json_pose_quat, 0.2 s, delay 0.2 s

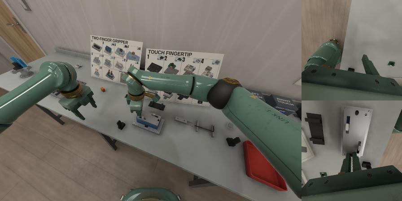R 477 59 72, 0 1 -100, -100 5 0, 7. L 463 301 102, 0 0 -100, 92 -38 0, 66. Base. Head 0 48. Camera 173 1 503, 67 0 -75, 0 -100 0
{"right": {"position": [0.477, 0.059, 0.072], "rotation": [0.002, -0.689, 0.725, 0.004], "gripper": 0.007}, "left": {"position": [0.463, 0.301, 0.102], "rotation": [0.000, 0.832, 0.555, 0.001], "gripper": 0.066}, "base": [0.000, 0.000, 0.000], "head": [-0.001, 0.840]}

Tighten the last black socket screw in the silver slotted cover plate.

{"right": {"position": [0.477, 0.058, 0.073], "rotation": [0.003, -0.690, 0.724, 0.004], "gripper": 0.022}, "left": {"position": [0.463, 0.313, 0.102]}, "head": [0.000, 0.841]}
